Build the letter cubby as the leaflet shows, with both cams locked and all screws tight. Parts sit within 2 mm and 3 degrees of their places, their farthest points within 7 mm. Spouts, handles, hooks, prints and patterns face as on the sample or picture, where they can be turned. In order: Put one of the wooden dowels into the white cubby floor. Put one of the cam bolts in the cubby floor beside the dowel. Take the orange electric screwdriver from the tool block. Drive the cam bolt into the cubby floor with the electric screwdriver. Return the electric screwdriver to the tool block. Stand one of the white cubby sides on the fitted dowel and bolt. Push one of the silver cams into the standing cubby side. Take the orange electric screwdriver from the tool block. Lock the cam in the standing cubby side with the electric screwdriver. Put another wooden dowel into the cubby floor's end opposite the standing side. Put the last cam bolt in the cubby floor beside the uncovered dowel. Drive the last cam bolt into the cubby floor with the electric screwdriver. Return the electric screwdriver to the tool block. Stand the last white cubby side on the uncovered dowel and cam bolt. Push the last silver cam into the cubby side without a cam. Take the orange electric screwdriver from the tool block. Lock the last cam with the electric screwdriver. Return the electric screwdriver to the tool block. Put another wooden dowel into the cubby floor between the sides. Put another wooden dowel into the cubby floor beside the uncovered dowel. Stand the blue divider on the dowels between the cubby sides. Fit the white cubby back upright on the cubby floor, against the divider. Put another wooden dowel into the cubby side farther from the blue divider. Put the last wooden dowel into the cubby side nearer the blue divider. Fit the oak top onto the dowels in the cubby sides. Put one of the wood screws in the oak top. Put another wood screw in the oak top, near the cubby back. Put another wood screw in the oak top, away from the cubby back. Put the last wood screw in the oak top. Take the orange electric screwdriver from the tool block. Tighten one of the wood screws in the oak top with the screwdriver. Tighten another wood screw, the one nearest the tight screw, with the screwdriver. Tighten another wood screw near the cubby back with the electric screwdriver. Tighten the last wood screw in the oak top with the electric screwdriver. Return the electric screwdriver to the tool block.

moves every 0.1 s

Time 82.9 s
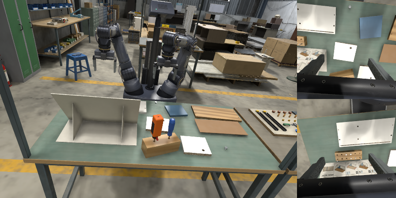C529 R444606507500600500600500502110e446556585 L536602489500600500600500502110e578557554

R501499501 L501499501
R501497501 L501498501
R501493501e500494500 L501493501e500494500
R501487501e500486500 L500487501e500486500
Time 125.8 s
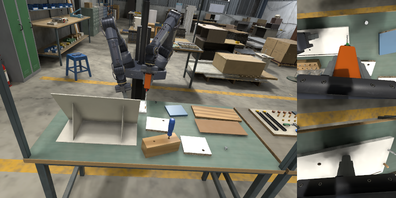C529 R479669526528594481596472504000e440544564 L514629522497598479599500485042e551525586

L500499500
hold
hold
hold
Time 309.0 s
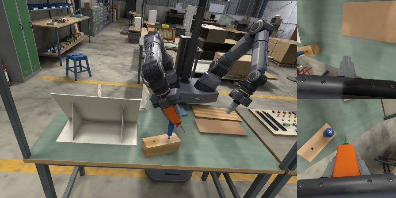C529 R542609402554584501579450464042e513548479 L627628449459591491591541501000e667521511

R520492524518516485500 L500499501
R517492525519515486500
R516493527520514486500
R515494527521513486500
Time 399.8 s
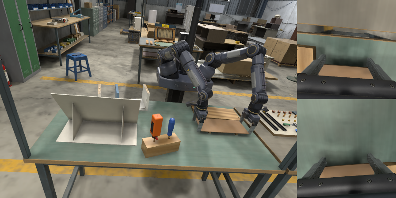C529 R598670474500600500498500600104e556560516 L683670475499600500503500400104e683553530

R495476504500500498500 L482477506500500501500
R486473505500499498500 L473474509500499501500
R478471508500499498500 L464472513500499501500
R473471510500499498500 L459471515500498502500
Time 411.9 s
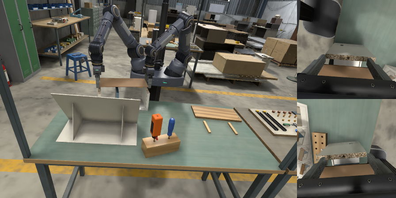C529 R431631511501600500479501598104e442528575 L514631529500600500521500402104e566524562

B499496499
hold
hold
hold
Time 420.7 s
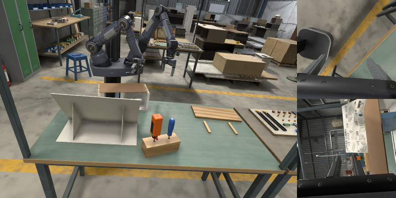C529 R483612541481500402500600500026e461542593 L553628584500600499556500417104e529519639

B484468519
B488476514
B492484510
B495491506
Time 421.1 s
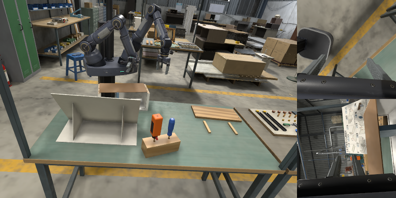C529 R476612544486500401500600500026e451542595 L544628590500600499560500420104e517519644

hold
hold
hold
R498499501
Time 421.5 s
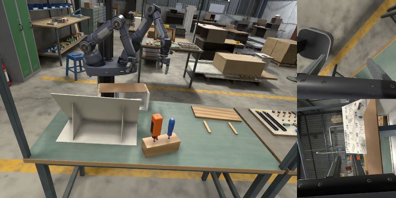C529 R476613544486500401500600500026e451542595 L544628590499600500560500420104e516519644

hold
hold
hold
R497487503e494490506
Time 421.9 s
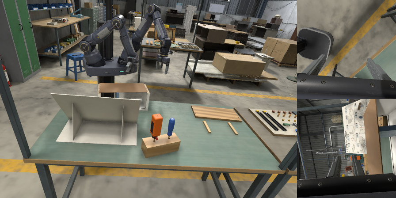C529 R476612544486500401500600500026e449540596 L544628590499600500560500420104e516519644

R495481505e491484516
R494506503e505502513
R496539499e523528503
R497554495e529542494
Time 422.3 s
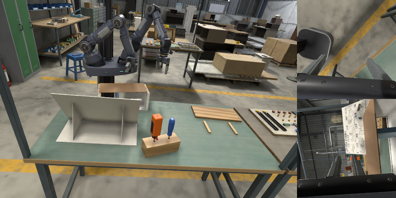C529 R474616545486500401500600500026e453544599 L543628591499600499560500420104e516519645

R497553495500499500500
R497545496
R498535497
R498519498
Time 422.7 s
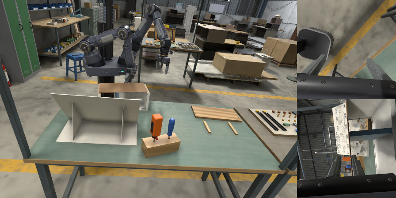C529 R474636543487499401500600499026e462561597 L543628591499600499560500420104e516519645

hold
hold
hold
hold
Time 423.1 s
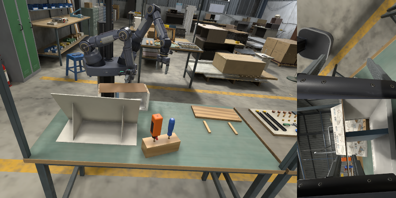C529 R474638543487500401500600500026e463562597 L543628591499600499560500420104e516519645

R498500489
R496500478
R494499472
R494499473
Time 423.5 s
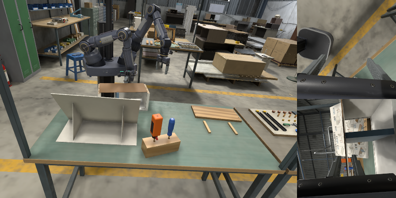C529 R473638535487500401500600500026e462562593 L544628590499600500560500420104e516519645

R495499475501500500500
R496499478
R496499482
R497500487
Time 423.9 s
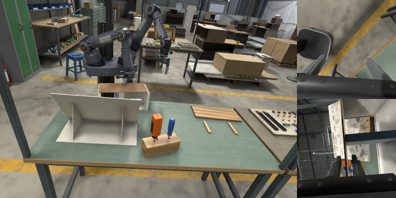C529 R472638525487501401500600501026e460562588 L543628590499600499560500420104e516519645

R497499493
R498499498
hold
R499500501500500500474
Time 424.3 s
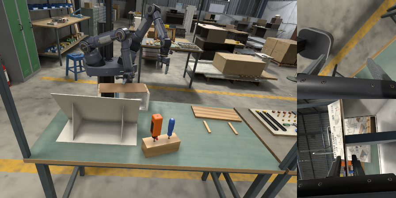C529 R471638523487501401500600501026e460562587 L544628591499600499560500420104e516519645

hold
R499499501
hold
hold
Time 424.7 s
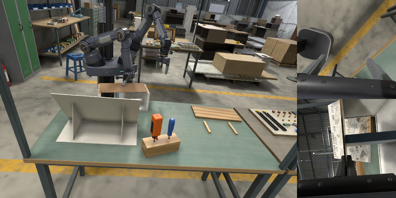C529 R471638523487500401500600500003e460562587 L544628591499600499560500420104e516519645

hold
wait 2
R499492501
R499484501501500499500
R499478500502500494500e487477496
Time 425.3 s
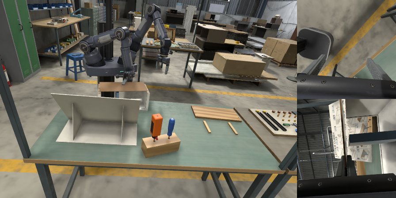C529 R471635523487501401500600501003e458558587 L544628590499600500560500420104e516519645

R499473500504500487500
R498465500507500481500
R499457500510501476500
R499454500511502473500
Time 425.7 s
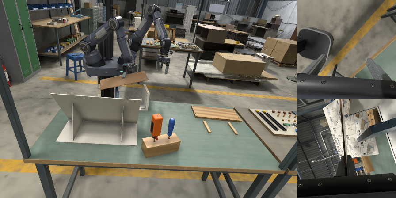C529 R472620523489516402526596512003e445540585 L544628591499600500560500420104e516519645

R499455500511503473500
R499455499511505474500
R500455499511506475500
R500455499512507475500
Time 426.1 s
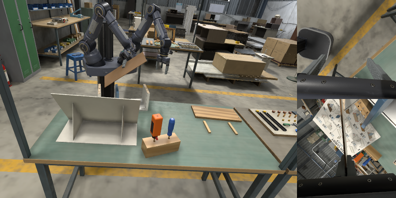C529 R472601523493537407561575525003e422523584 L543628590499600500560500420104e516519645

R499454498512508475500
R500454498512509475500
R500454498512510476500
R500453497513511477500
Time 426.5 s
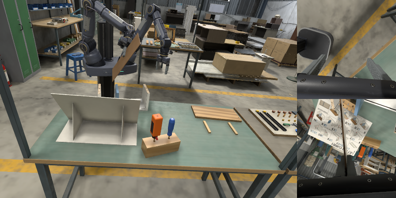C529 R472581522498556417587542526003e404516585 L543628590499600500560500420104e516519645

R500455496513512478500
R501456495513513478500
R501455494514514479500
R500456492514515481500
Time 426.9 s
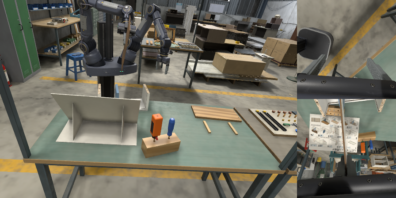C529 R473562519504573432599507513003e396515585 L543628590499600499560500420104e516519645

R501456489514516481500
R502462483515516482500
R502473476515517483500
R502498473515518484500
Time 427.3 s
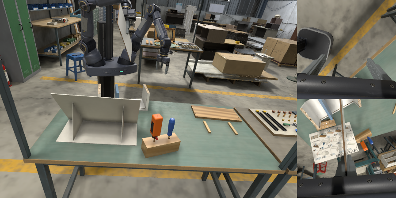C529 R474547512510586449597480487003e403518579 L543628590499600499560500420104e516519645

R502522474516519484500
R501537480516518486500
R500542487516519487500
R500545492517519488500
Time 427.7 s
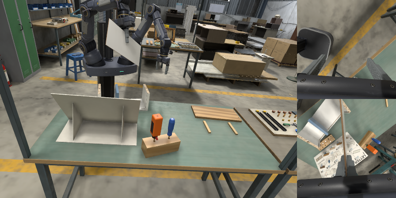C529 R476561503518593469583469453003e406525569 L543628590499600500560500420104e516519645

R501546494518519489500e497516477
R501545495518520491500
R501547496519520492500
R501546497519520493500
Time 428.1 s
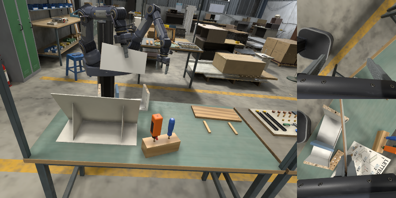C529 R477581500524596490560477424003e405531560 L543628590499600500560500420104e516519645

R500546498520520494500
R500546498520520495500
R500544498520519496500
R500537500517516498500
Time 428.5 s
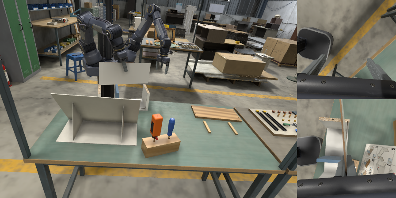C529 R478602499531594511533500406003e406541551 L543628590499600499560500420104e516519645

R500530501514513499500
R499516501507507499500
R499504501502502499500
R499498501
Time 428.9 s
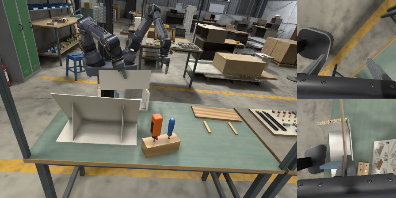C529 R478610499534592519522512403003e407546547 L543628590499600500560500420104e516519645

hold
hold
hold
R499507501
R499514501
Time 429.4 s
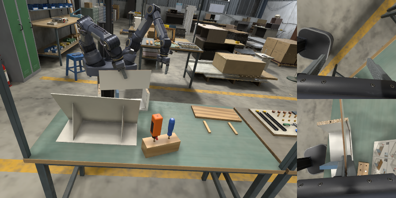C529 R478611499534592519522512403003e407546547 L543628590499600500560500420104e516519645

R499514501
R499508500
R499504500
R499502500
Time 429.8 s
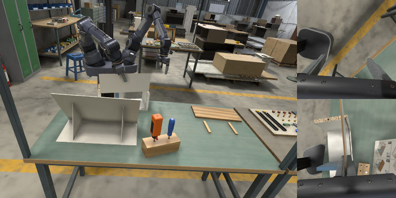C529 R478616499534592519522512403003e407548546 L543628590499600500560500420104e516519645

R499501499
R500500498501499499500
R500500498
R499499499500499499500
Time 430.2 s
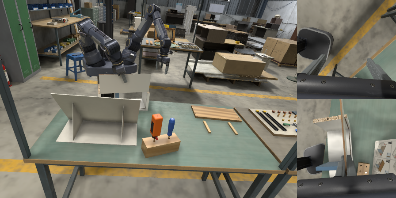C529 R478617498533592520522513403003e408549545 L543628590499600500560500420104e516519645

R498499500
R497500501
R497501501
R497502502499500501500
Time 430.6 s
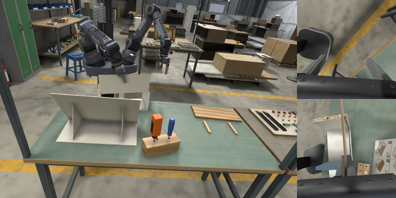C529 R477617498534592520523513403003e407549545 L543628590499600500560500420104e516519645

R498502502
R499502501499500502500
hold
R498501500500501502500
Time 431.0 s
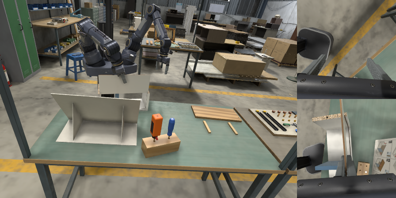C529 R477618498533593519522512403003e407549545 L543628591499600499560500420104e516519645

R498501499
R499501499499501502500
R499501499499501502500
R499499499499501501500
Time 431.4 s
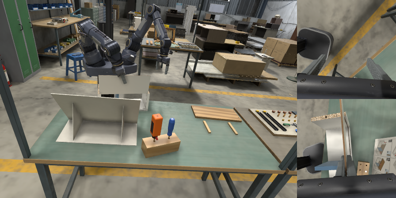C529 R477618497531593519521513403003e408550545 L543628590499600500560500420104e516519645

hold
R499499500498501500500
R499500502497501499500
R499500503497500499500
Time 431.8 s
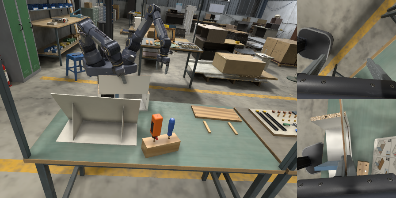C529 R477619498532593517520511403003e408549546 L543628590499600500560500420104e516519645

R499499503497500500500
R500499503497500500500
R500501504496500499500
R499502505496499499500
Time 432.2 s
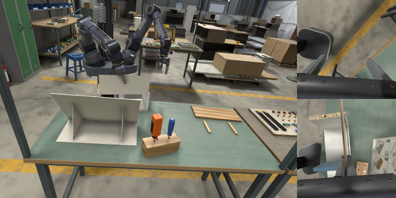C529 R477619499532594513521506402003e406545547 L543628590499600500560500420104e516519645

R499503505496499499500
R499503505496499499500
R499502505
hold
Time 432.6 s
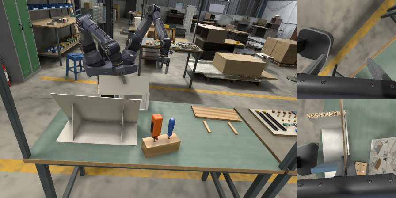C529 R477621500534594507521500402003e404542549 L543628590499600500560500420104e516519645

hold
R500512502e500507494
R500525502e501512491
R499532501e502515490
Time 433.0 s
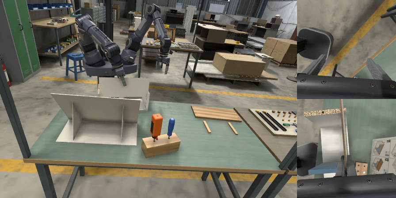C529 R477626500534594507521500402003e404544548 L543628590499600499560500420104e516519645

R499533501e503515491
R499531501e504515491
R499531502e504516491
R499528501e504515493
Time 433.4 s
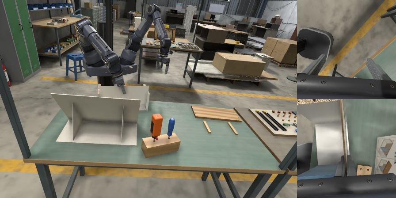C529 R477640500534594508521500402003e406550544 L543628590499600500560500420104e516519645

R499525501e504514494
R499517501e503511495
R499512501e501508496
R499509501e501507497
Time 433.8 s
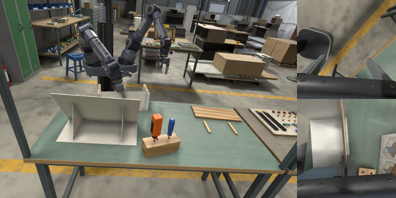C529 R477649500534594508521500402003e407554542 L543628590499600499560500420104e516519645

R499508502e501506498
R498505502e501505498
Re501503499
hold
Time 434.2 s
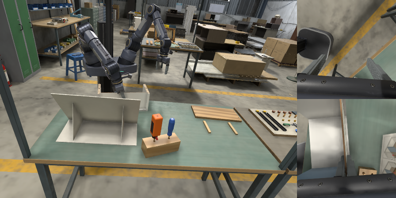C529 R477650500534594507521500402003e407555541 L543628591499600499560500420104e516519645

hold
R499501501
R499500501500500500514
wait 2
R499499501
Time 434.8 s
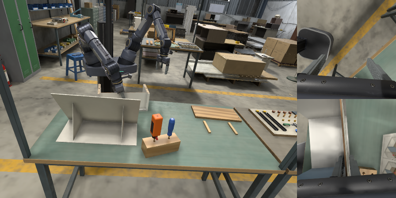C529 R477651500534594508521500402017e407555541 L543628590499600500560500420104e516519645

R499496501
R499484501
R499471501
R499463501
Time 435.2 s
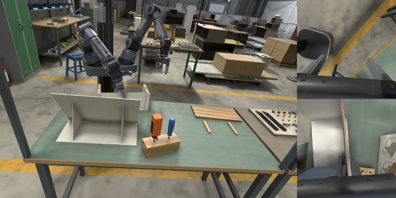C529 R477644500534594507521500402017e406552543 L543628590499600500560500420104e516519645

R499462500500499501505
R497463499497493501500
R495466497494486502500
R490470494493479503500e495496501
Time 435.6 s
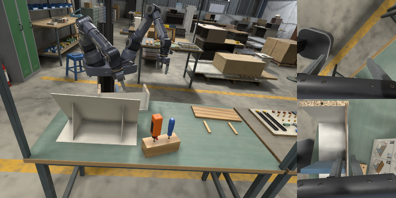C529 R476629499531595507531496405022e405545547 L543628590499600500560500420104e516519645

R485474490492474504500e495501498
R480482485491472505500
R477490483491472505500
R477503483492471505500
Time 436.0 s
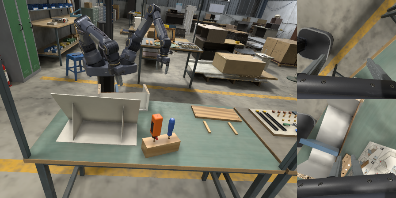C529 R469621493523597505567488426022e403546546 L543628590499600500560500420104e516519645

R479515485493471505500
R482524488494471505500
R486527491494471505500
R488529493494470505500
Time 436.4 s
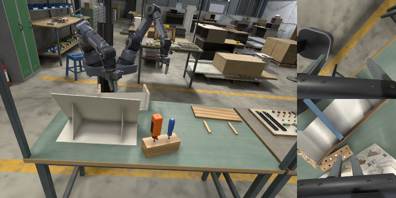C529 R461630487513599504592489464022e403552542 L543628590499600500560500420104e516519645

R491529494495471505500
R492531495496471506500
R492530496497471506500
R493527497498474505500
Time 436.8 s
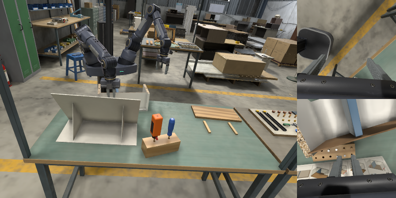C529 R458643484504600501600496507022e405559539 L543628590499600500560500420104e516519645

R495522498498478504500
R498512500499487503500
R499503501
hold
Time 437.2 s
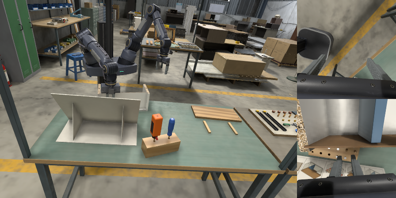C529 R457649483499600500596500528022e407563538 L543628590499600500560500420104e516519645

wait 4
R500499502
hold
hold
hold
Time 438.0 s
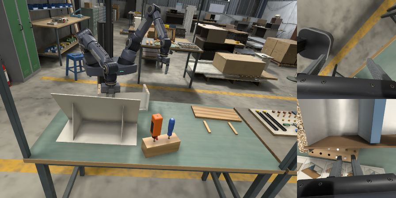C529 R457649484499600500596500528022e407563538 L543628590499600500560500420104e516519645

R499509500
R499519499499500499500
R499524499e499516494
R499522500
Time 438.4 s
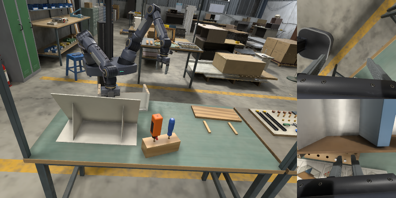C529 R457656483500600500596500528022e407567536 L543628590499600500560500420104e516519645

R499518501
R499516501
R500512501
R500509501
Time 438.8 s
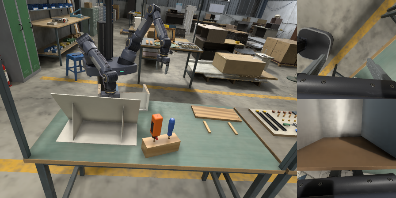C529 R457664483500600500596500528022e408571535 L543628590499600500560500420104e516519645

R499504501
hold
hold
R500499501500500500478
hold
